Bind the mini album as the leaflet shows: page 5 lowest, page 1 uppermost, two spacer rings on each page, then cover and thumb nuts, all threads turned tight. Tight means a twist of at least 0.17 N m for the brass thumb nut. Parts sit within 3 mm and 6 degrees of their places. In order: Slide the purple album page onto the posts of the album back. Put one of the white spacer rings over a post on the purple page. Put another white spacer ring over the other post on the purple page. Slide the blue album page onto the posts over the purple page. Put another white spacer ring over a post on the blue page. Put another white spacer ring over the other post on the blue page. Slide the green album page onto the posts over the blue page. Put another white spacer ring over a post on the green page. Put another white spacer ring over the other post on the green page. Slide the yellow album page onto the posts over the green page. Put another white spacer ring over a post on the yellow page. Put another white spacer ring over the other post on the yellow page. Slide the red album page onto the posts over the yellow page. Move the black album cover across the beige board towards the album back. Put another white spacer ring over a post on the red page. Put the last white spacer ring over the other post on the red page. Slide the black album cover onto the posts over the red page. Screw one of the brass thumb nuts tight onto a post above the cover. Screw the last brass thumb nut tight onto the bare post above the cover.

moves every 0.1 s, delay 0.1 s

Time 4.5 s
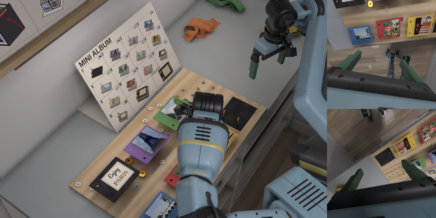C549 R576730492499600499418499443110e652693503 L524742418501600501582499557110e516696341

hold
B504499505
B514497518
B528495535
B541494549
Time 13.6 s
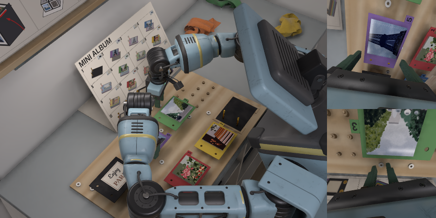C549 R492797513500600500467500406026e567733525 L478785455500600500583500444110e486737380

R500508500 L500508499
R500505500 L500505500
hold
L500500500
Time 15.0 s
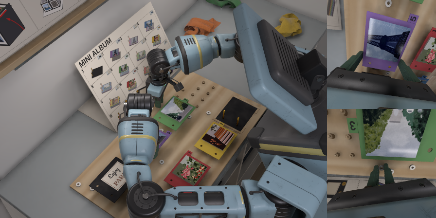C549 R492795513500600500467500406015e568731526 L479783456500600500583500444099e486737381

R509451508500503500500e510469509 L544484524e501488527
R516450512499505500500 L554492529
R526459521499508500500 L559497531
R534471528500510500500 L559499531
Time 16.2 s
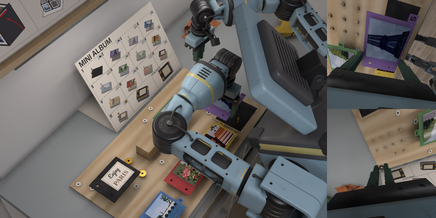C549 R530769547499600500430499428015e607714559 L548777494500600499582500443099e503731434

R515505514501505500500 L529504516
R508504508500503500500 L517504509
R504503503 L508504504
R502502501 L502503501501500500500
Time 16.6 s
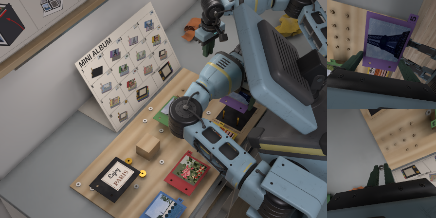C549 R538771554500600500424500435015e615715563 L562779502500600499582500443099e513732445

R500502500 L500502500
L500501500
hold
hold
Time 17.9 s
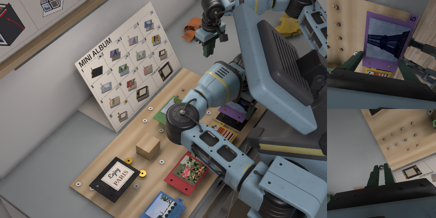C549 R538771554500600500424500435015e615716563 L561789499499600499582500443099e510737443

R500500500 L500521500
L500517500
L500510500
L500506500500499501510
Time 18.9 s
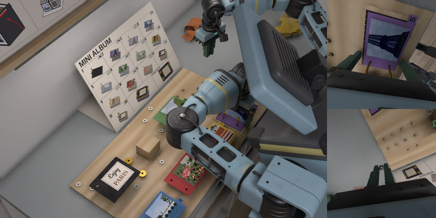C549 R538771554500600500424500435015e615716563 L561798499498600499583501444110e510741443

L500480500
L500470500
L498466500500500500460
L491473500500496500460e496482495
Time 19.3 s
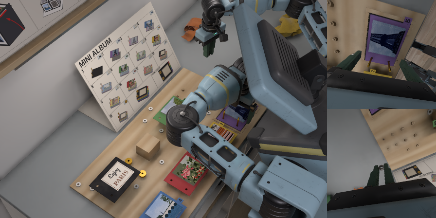C549 R538771554500600500424500435015e615716563 L561791499498600499583501444110e510737443

R500500499 L482483500500491500460
R501501495501504500500 L466490499500484500460
R503502489501508500500 L452495499500478499460
R504501479500515500500 L444498499500475499465
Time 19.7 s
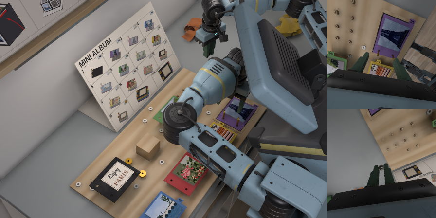C549 R538771553500600500423500437015e615715563 L552782499498600499590501456062e507732439

R506502469500521500500 L442499499500474500500
R508503462500525500500 L441500499501473501500
R510503458500529500500e499490496 L441500499501473501500e486498479
R510503457500530500500e497488494 L442500499501473500500e490497481
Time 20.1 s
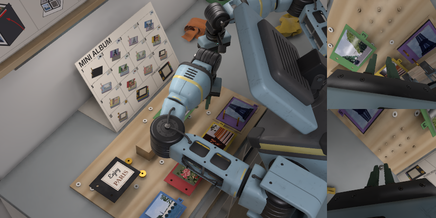C549 R541772541500600501408500462015e616713563 L527781498500600499600500494027e499733428

R510503457500530500500e494489494 L442499499501473500500e491499484
R510503456500530501500e492489493 L441500499501473500500e494500489
R510504457500531501500e489489491 L442502499500473501500
R509505458499530500500e486488489 L446505499500475501500
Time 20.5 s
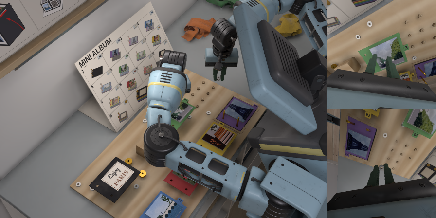C549 R547774522500600501400500506015e613708560 L501781497501600499594499535027e495732421

R509506460499529500500 L453509499501478501500
R507507466500524500500 L469517500501486501500
R506510474500518500500 L485522500500493501500
R504510485500511500500 L495522501
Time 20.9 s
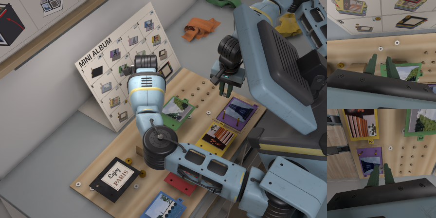C549 R551776504500600501412500547015e607703555 L481785495500600500577500563027e494735420

R502508493499506500500 L499518501
R501505497 L501512500
R500503499 L501506500
L500502500
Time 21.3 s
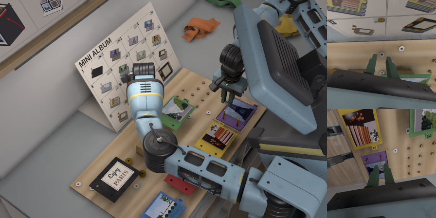C549 R552780500500600500417500556015e604704554 L479794496500600499576500565027e494739421

hold
hold
hold
hold
R497506497 L500506501
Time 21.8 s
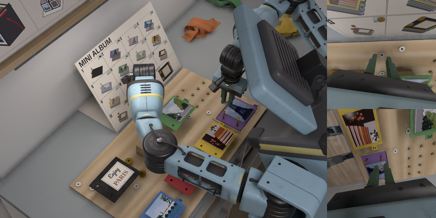C549 R552780500500600500417500556015e604704554 L479794496500600500576500565027e494739421

R495512495501500501500 L500511501
R496515496 L500513501
R499515497500500500500 L500510501
R500514499e495504499 L500507500
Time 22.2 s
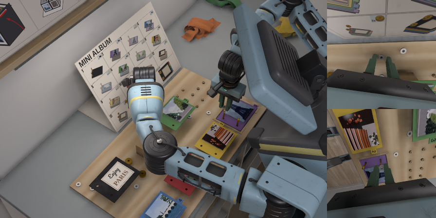C549 R551785498500600501417499556015e601705553 L479798496500600499576500565027e495741421

R500513500 L500504500500500500483
R500517500
R500523500
R500520501
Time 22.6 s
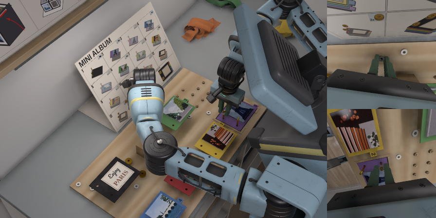C549 R551793498500600500417500556015e599708552 L479800496500600500576500565015e495742421

R500515501
R500509500
R500505500500500500512
hold
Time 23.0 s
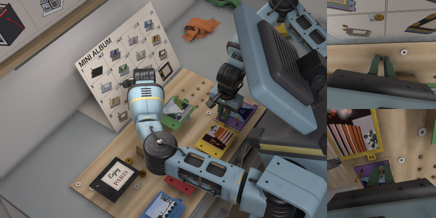C549 R551798498500600500417500556016e597712553 L479800496500600499576500565015e495742421

hold
hold
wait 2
R500491500
R500481500e506488499
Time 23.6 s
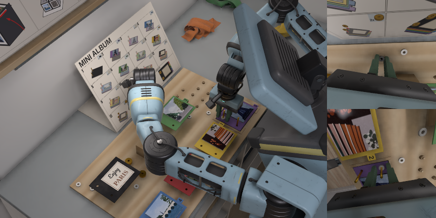C549 R551798498500600500417500556027e596713553 L479800496500600500576500565015e495742421

R500469500e509481497
R498462502500503500500
R492464509500510500500
R486471518500519500500 L500499500
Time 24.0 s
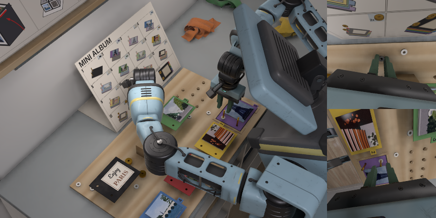C549 R550784499499600500420499559027e600706552 L479800496500600500576500565015e495743421

R479481527500528500500 L500491500
R475491533500534500500e501497499 L500480500e499487499
R473497536500537500500e497499498 L500468500e499480499
R472499536500537501500e494501497 L502461499e500479499
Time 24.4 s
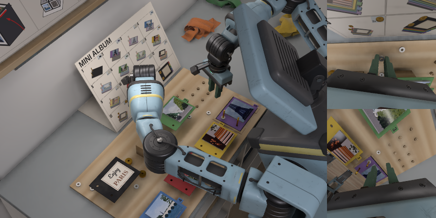C549 R540777511500600500453500588027e603703552 L480794496500600500576500565015e495740421

R472500536501537501500 L514464496500504499500e498482494
R473501535501536500500 L529473492500509499500
R477502530500531500500 L548484487500514500500
R482503524500525501500 L563492482500519500500
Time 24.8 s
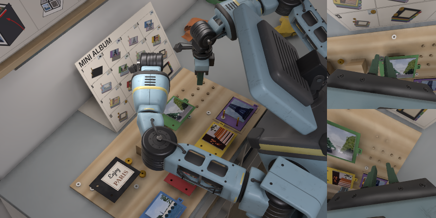C549 R527777526500600500507500600027e600704551 L489780494500600500582500557015e494732418

R487503518501518501500 L572496480500522499500e497497493
R491504512501512500500 L577499481499525499500e501498502
R495505506500507500500 L576500484499527499500e505498511
R498504503 L571501488499527499500e509498519
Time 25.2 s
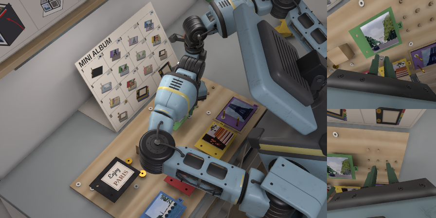C549 R522779533500600500532500595027e596706550 L521778486499600500597501525015e492731415

R499502501 L563500494500527499500
L557501500500527499500
L549501505499527499500
L542500509499527499500
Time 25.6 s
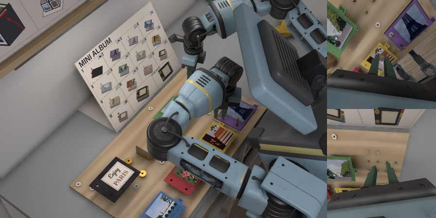C549 R522780534500600500533500594027e596707550 L550778485500600500598500479015e499731428

L535501511500525499500
L529503512500522500500
L521504511500517500500
R500500500500501500500 L512505507500511500500
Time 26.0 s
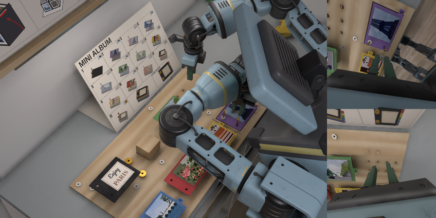C549 R522780534500600500533500594027e596707550 L562779490500600499587500450015e505731437

L505504504500506500500
L502503502
L501503500
hold
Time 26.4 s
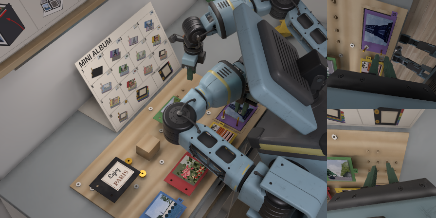C549 R522780534500600500534500594027e596707550 L564781492500600499583500444015e508733440

hold
hold
hold
L499506499
L498512498501501500500
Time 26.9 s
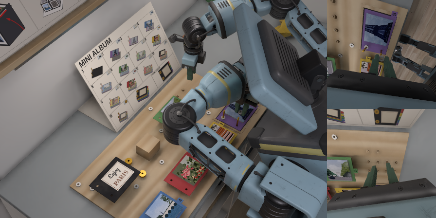C549 R522780534500600500534500594027e596707550 L564781491500600500583500444015e508733440

L498514498e498505498
L499513499500500500500e500504500
L500512500e501505501
L500513500
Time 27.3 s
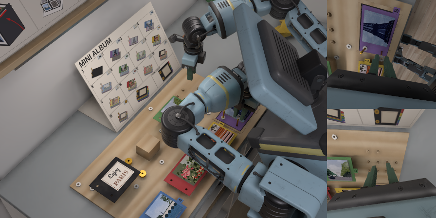C549 R522780534500600500534500594027e596707550 L563787491500600500582500443015e507735439

L500518500
L500522500
L500519500
L500513500
